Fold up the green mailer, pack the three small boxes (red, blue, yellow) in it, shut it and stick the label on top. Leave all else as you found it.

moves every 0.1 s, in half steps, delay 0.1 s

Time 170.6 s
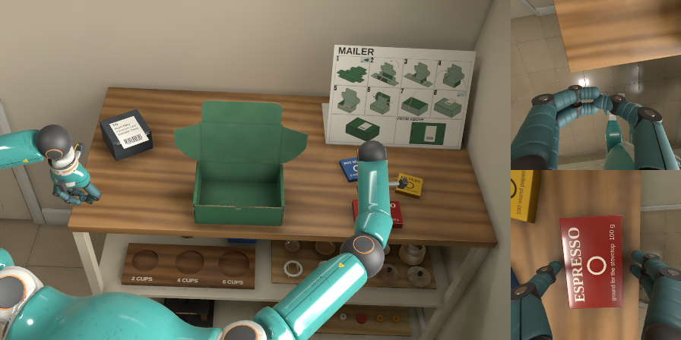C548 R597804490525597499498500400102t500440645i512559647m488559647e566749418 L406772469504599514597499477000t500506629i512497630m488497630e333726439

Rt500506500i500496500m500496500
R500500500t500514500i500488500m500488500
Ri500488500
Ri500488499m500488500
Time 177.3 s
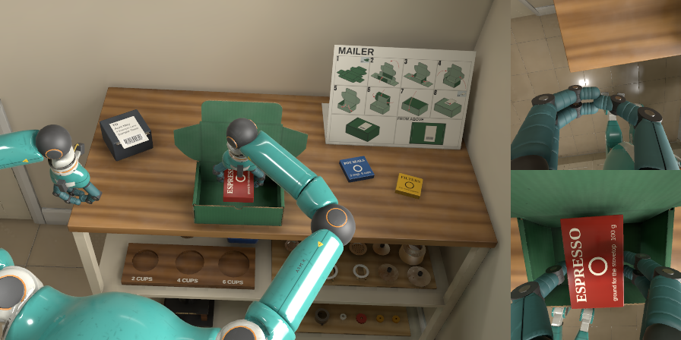C548 R502787500500597525600500499074t500453645i512544646m488544646e551742431 L406772469504599514597499477000t500506629i512497630m488497630e333726440

R500558500
R500550503
R500540506
R500530508
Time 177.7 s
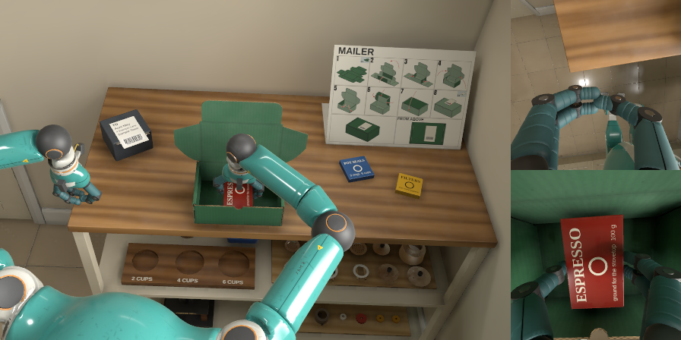C548 R502799500500597525600500499074t500453645i512544646m488544646e552747431 L406772469504599514597499477000t500506629i512497630m488497630e333726439

R500526508t500511500i500491500m500492500
R500514506t500504500i500497500m500497500
Rt500499500i500501501m500501500
Rt500498500i500502501m500502500
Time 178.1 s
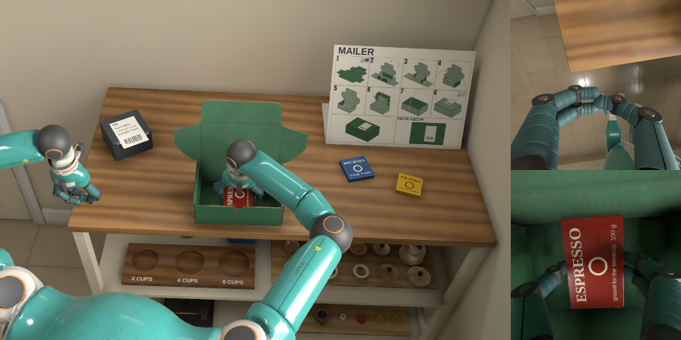C548 R502803502500597525600500499076t500452645i512544646m488545647e551749432 L406772469504599514597499477000t500506629i512497630m488497630e333726439

Rt500497500i500503500m500503500
Rt500496500i500504500m500504500
R500500500t500493500i500508500m500508500
Rt500496500
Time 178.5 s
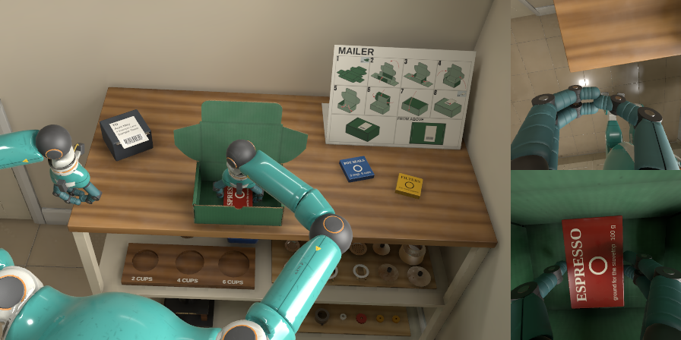C548 R502803502500597526600500499083t500448645i512548646m488548647e551749432 L406772469504599514597499477000t500506629i512497630m488497630e333726439

Rm500505500
hold
hold
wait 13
R501454493
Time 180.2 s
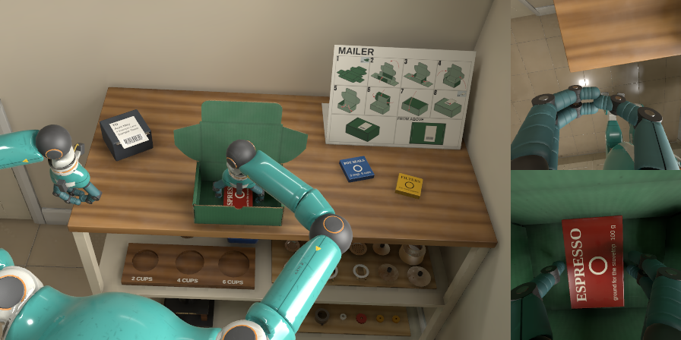C548 R502803502500597526600500499092t500445645i512554647m488554647e551749432 L406772469504599514597499477000t500506629i512497630m488497630e333726439

R500408486
R501388479
R505398472
R516422446497504500500e525452471
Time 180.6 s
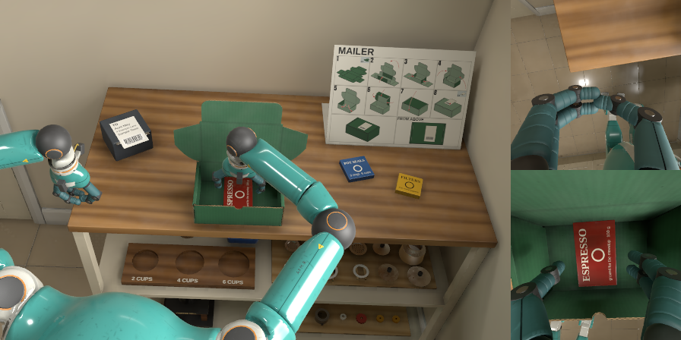C548 R502785498500597526600500499092t500445645i512554647m488554647e552739429 L406772469504599514597499477000t500506629i512497630m488497630e333726439

R528452419494508500500
R536474404493510502500
R539486399493510502500
R539492396493510502500
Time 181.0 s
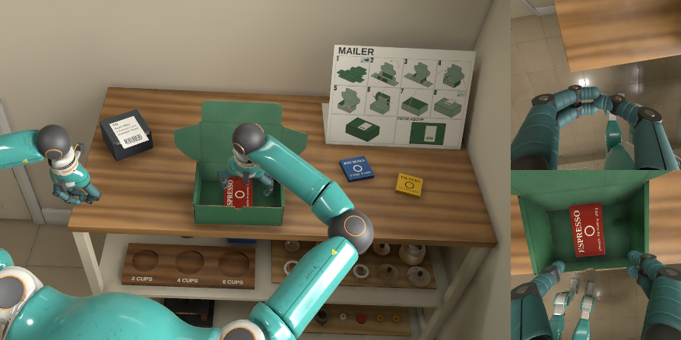C548 R508775481501597523600501493092t500445645i512554647m488554647e563734418 L406772469504599514597499477000t500506629i512497630m488497630e333726439

R537492397493510502500
R537492397492510500500
R540492394492510500500
R539492396493510502500e541484414
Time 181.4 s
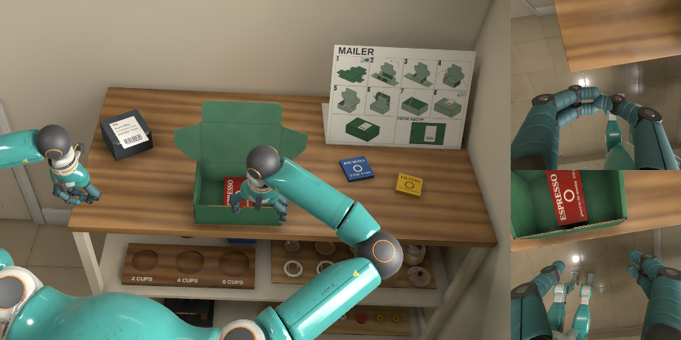C548 R516773458502598519599500486092t500445645i512554647m488554647e574732402 L406772469504599514597499477000t500506629i512497630m488497630e333726439

R539490396493510502500e539486407
R537490397492508500500e531486407
R536492404492508500500
R523496439
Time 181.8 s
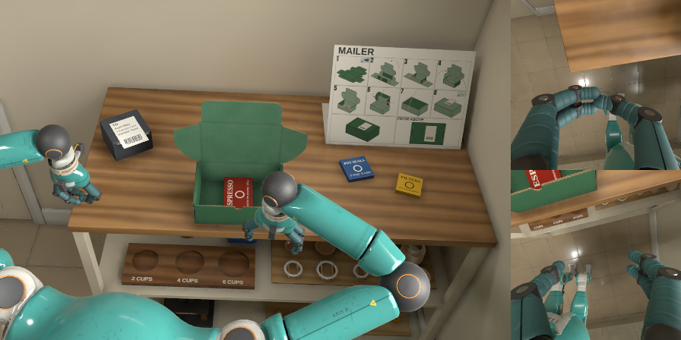C548 R524771436503599515598500479092t500445645i512554647m488554647e581729381 L406771469504599514597499477000t500506629i512497630m488497630e333725439

hold
hold
hold
hold
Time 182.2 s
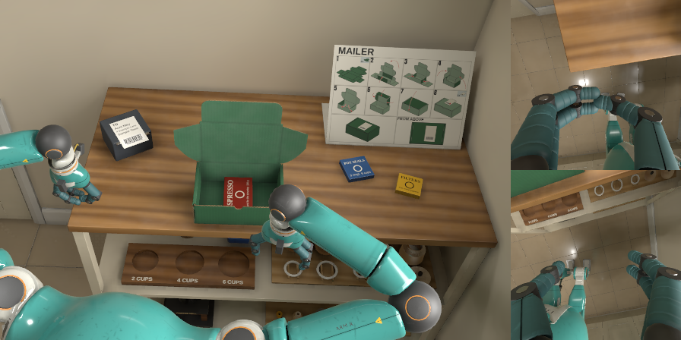C548 R526770431503599514597500478092t500445645i512554647m488554647e581729379 L406772469504599514597499477000t500506629i512497630m488497630e333726439

hold
R500500500
B505497505
B516490518
B529482532
